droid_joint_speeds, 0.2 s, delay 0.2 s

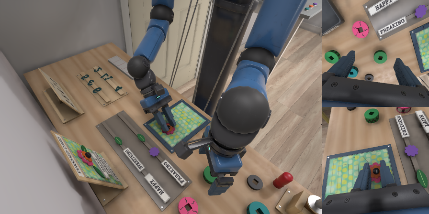R joints -29 -1 90 41 -65 115, 401 111 35, 8 71 -70, 99 -10 0, 25. L joints 13 11 103 0 -113 123, 481 310 119, 1 0 -100, -69 -73 -1, 94. Torso joints 716. Camera 709 342 556, -50 -44 -74, -68 73 3

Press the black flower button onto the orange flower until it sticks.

[0.00, -0.01, 0.07, -0.02, -0.04, 0.04, 0.78, 0.00, 0.00, 0.00, 0.00, 0.00, 0.00, 0.00, 0.000]
